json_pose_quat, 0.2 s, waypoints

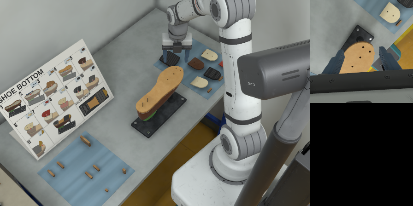R 505 -155 227, -1 0 -100, -66 -75 0, 73. Base. Camera -173 576 1272, 44 -40 -80, -67 -74 1
{"arm": {"position": [0.505, -0.155, 0.227], "rotation": [0.000, 0.936, -0.353, -0.003], "gripper": 0.073}, "base": [0.000, 0.000, 0.000]}

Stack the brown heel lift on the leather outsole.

{"arm": {"position": [0.515, -0.196, 0.210], "rotation": [0.001, 0.962, -0.274, -0.003]}}
